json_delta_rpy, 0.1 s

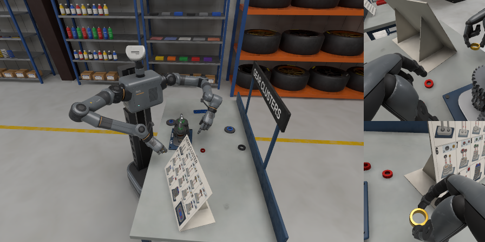R 465 -93 942, -13 39 -91, 98 16 -7, 16, tips 16 24 124, 25 68 125, 6 45 63, -14 43 56. L 502 204 1021, -31 -30 -90, -76 65 5, 61, tips 17 6 124, 28 -98 125, 6 -43 74, -13 -40 66. Base. Camera 1331 -557 1881, -66 48 -58, 59 81 0

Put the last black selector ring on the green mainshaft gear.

{"right": {"position": {"x": -0.4, "y": 6.9, "z": 5.5}, "rotation": {"roll": 0.0, "pitch": 0.0, "yaw": 2.9}, "grip": 0.01}, "left": {"position": {"x": 5.9, "y": 7.8, "z": -3.9}, "rotation": {"roll": 0.0, "pitch": 0.1, "yaw": 4.0}, "grip": 0.64}}
